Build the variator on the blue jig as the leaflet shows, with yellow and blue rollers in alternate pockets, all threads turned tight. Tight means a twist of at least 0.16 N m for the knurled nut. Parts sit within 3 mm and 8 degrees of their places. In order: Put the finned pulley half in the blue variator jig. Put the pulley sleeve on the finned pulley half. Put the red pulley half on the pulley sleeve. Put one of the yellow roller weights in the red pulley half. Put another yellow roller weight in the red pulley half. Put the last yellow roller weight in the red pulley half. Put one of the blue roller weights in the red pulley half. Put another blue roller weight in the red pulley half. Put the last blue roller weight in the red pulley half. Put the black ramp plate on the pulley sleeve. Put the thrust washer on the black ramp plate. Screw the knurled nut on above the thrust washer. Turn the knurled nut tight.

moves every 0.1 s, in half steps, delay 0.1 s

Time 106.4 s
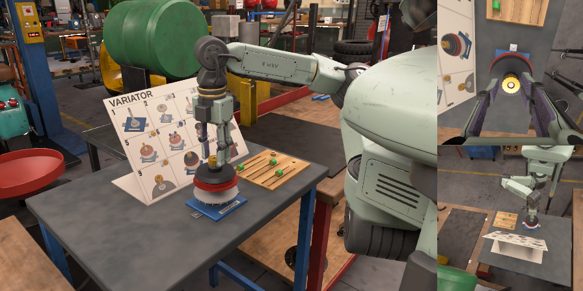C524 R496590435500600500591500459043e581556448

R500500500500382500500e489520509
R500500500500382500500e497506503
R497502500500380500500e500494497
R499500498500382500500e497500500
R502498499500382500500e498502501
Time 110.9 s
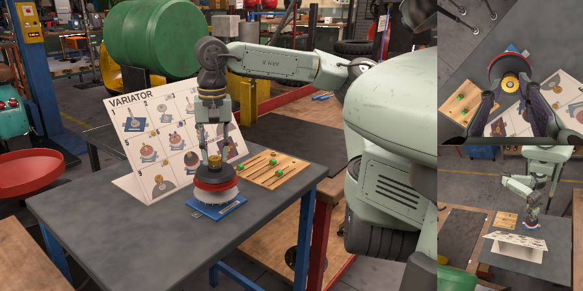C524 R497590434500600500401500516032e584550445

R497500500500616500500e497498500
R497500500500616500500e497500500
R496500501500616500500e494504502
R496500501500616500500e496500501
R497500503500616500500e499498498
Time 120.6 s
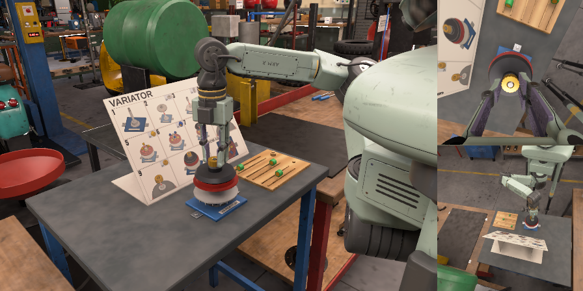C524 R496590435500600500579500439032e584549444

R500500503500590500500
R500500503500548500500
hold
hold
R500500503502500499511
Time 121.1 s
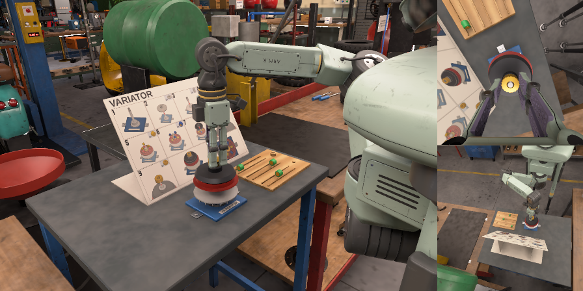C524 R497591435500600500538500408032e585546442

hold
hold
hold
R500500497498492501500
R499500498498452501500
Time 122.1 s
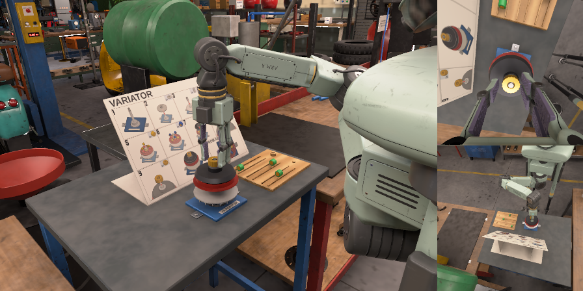C524 R496590435500600500595500469043e581558449

R499500498502382499500e496500501
R499500498500384500500e498502501
R500500500500382500500e498504501
R498500501500382500500e503496497
R499500498500382500500e500500500
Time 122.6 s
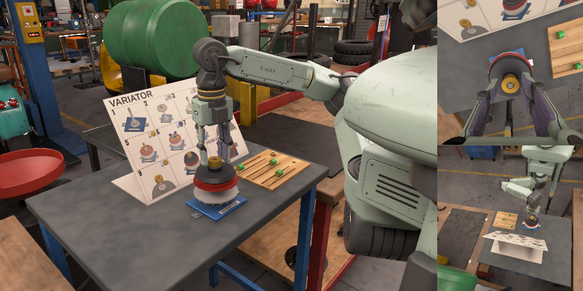C524 R496591435500600500573500568043e580559449

R500500500500382500500e500500500
R500500500500382500500e502496499
R500500500500384500500e498502501
R500500497500382500500e498502501
R502500499500380500500e503496497
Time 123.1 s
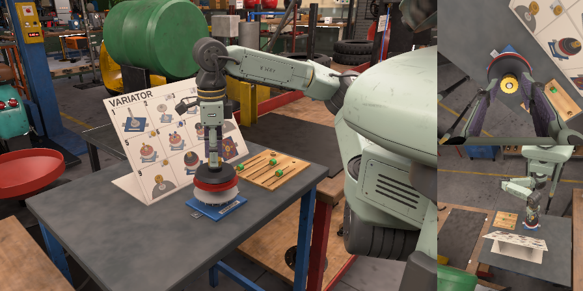C524 R496590435500600500475500597043e580559450

R502500499500384500500e500502500
R500500500500382500500e500500500
R500502500500382500500e500498500
R503500500500382500500e502498499
R503500500500382500500e503496497
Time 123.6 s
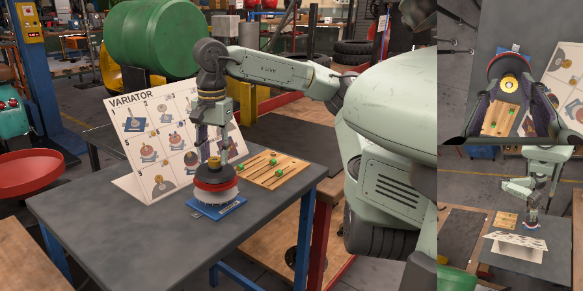C524 R496591434500600500403500525043e581559449

R500500500500382500500e497500500
R500500500500384500500e496502501
R500500500500382500500e502496499
R501500502500384500500e498502501
R501500502500382500500e498502501
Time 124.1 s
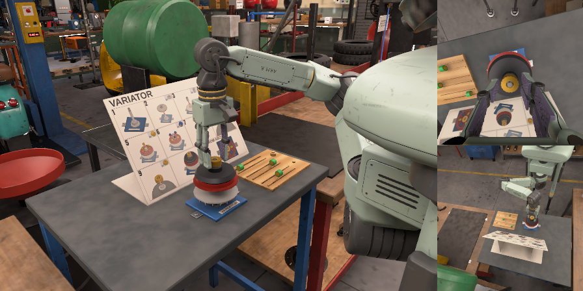C524 R496591435500600500424500435043e581559449

R498500501500384500500
R500500500500388500500e482532513
R500500500500430500500
R500500500502472499500
hold
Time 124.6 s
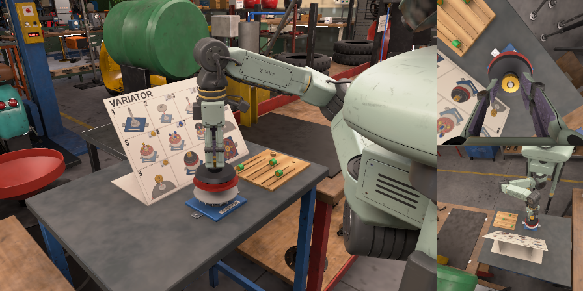C524 R497590435500600500509500400043e578564451

hold
R500500500500500500478
hold
hold
hold
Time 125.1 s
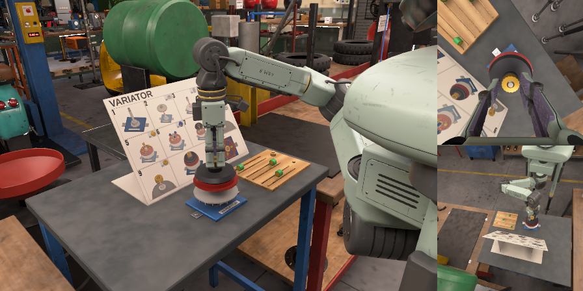C524 R497590435500600500510500400033e578564451

hold
hold
R500500503500508500500
R501500502500548500500
R501500502501592502500
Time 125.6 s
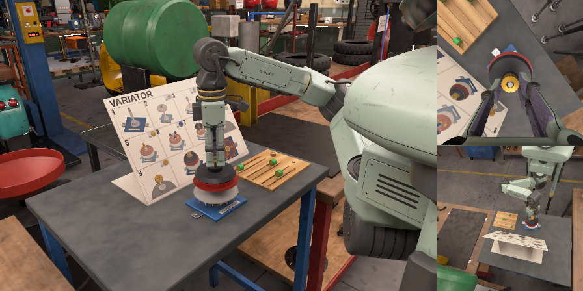C524 R497590434500600500508500400032e578564451

R500500500500614500500
R500500500500618500500e523442472
R500500500500618500500
R500500500500618500500e510470484
R500500500500616500500e499498498
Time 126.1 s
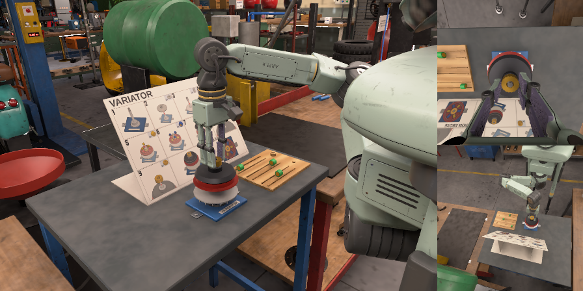C524 R497591434500600500417500445032e584550445

R497500500500616500500e498502501
R497500500500618500500e499498498
R497500500500620500500e497504503
R497500500500618500500e500494497
R497500500500616500500e500492497
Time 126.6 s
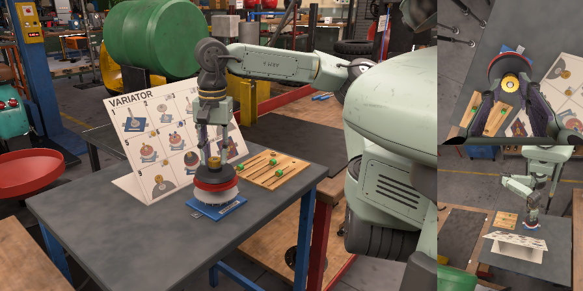C524 R497591434500600500411500546032e584551445

R496500501500618500500e497500500
R496500501500620500500e497500500
R496500501500620500500e499498498
R497500503500616500500e497504503
R497500503500618500500e497504503
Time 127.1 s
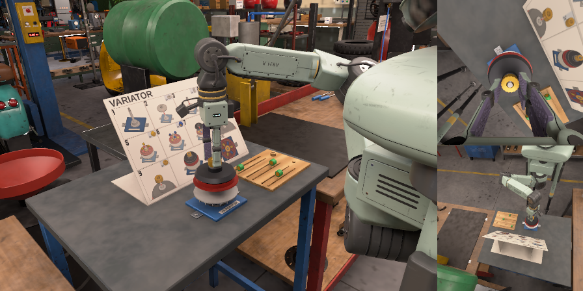C524 R497591434500600500487500599032e584550445

R497500503500618500500e500498500
R497500503501618502500e498500501
R497500503501618502500e498506504
R497500503501618502500e500500500
R498500504501618502500e500498497
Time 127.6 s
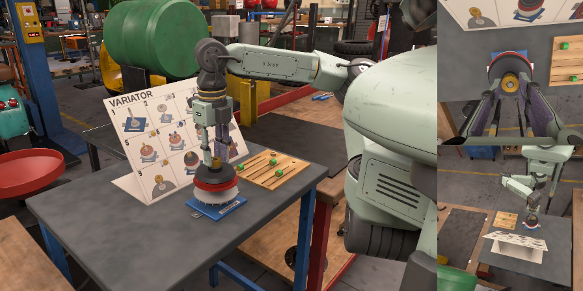C524 R497591434500600500586500550032e584551445

R498500504500618500500e498504501
R498500504500620500500e498502501
R498500504502618499500e502496499
R500500503502618499500e503486492
R500500503502620499500e503486492
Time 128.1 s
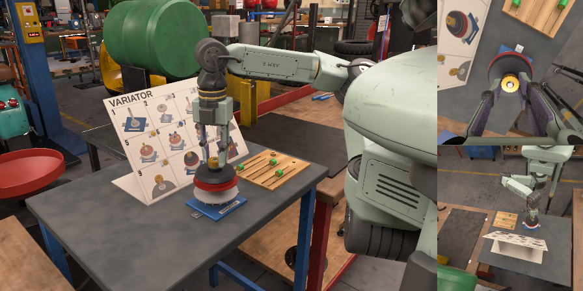C524 R497591434500600500586500448032e584550445

R500500503502610499500
R500500503500570500500
R500500503500528500500
hold
hold
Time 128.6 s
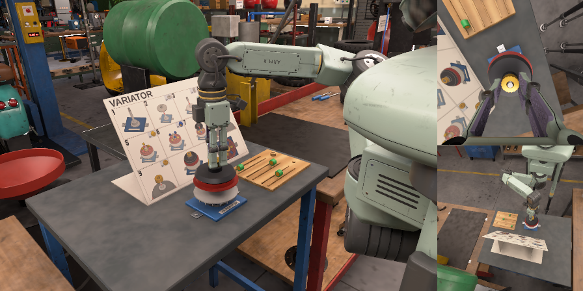C524 R497591434500600500538500407032e585545442

R500500503502498499511
hold
hold
hold
R500500500500492500500
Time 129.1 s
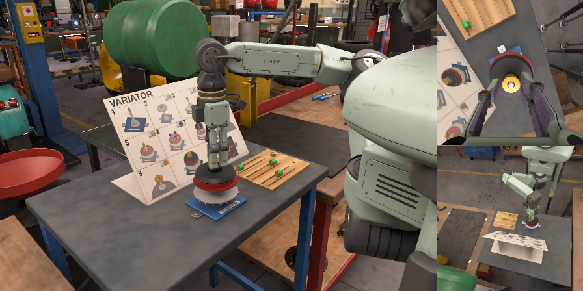C524 R497591435500600500538500408043e585545442

R500500500500458500500e495528518
R500500500500420500500
R498502501500398500500
R498502501500396500500
R499500498500396500500
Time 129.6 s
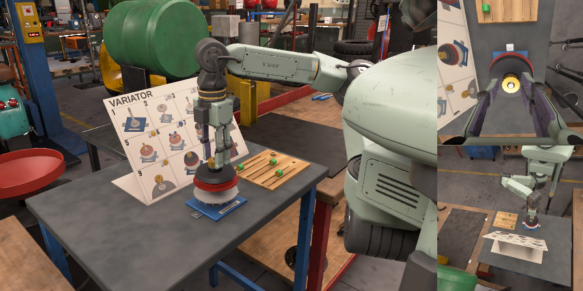C524 R497591435500600500577500436043e583553446

R499500498500396500500e489524512
R499500498500396500500e494512505
R500500500500396500500e497500500
R498500501500396500500e496504501
R500500500500398500500e496502501
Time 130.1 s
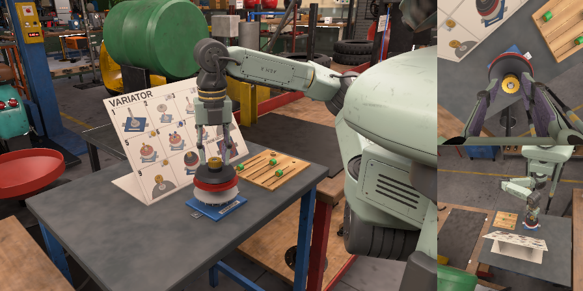C524 R496591435500600500594500535043e581559449

R499500498500396500500e499496498
R500500500500402500500e499496498
R500500500500438500500
R500500500500476500500
hold
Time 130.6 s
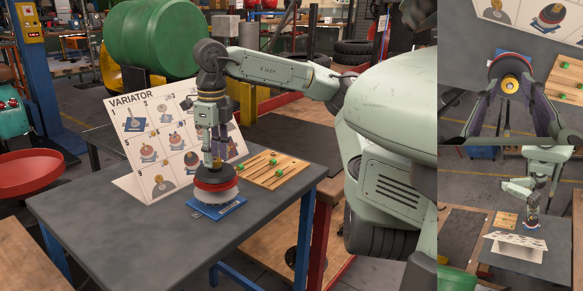C524 R496591435500600500544500590043e580559450

hold
R500500500500500500478
hold
hold
hold
hold
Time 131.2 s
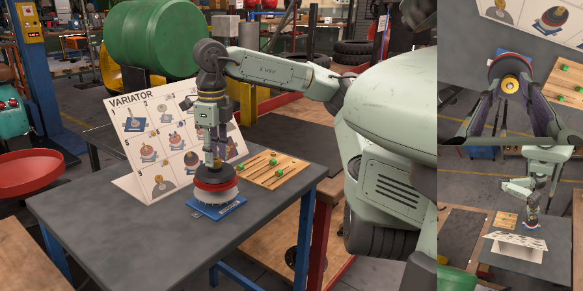C524 R496591435500600500544500590033e580559450

hold
hold
hold
R501500502500524500500
R501500502500564500500
